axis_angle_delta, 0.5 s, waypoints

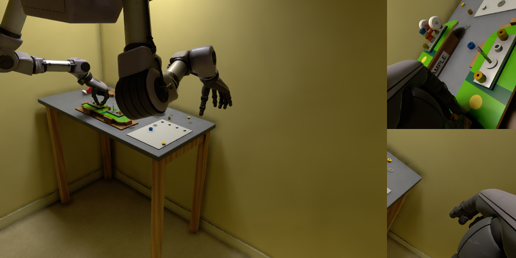R 306 -329 1006, 0 0 -100, 100 0 0, 96, tips 15 -12 123, 26 105 124, 5 106 125, -16 106 122, -40 102 103. L 315 326 847, 6 12 -99, -89 45 0, 5, tips 15 -36 124, 21 -56 126, 5 -56 124, -11 -40 62, -27 -38 56. Base. Camera -499 -775 1348, 76 48 -43, 57 -82 8

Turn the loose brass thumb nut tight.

right position: 0.0 0.0 0.0; rotation: -0.95 -0.32 -0.05 0.1
left position: -0.1 0.1 0.1; rotation: -0.02 0.01 -1.00 32.7; gripper: 0.0; thumb: 0.2 -1.5 -0.5; index: -0.1 1.0 -0.4; middle: 0.0 0.5 -0.2; ring: 0.0 -0.1 -0.5; little: 0.0 -0.1 -0.3
base: 0.0 0.0 0.0
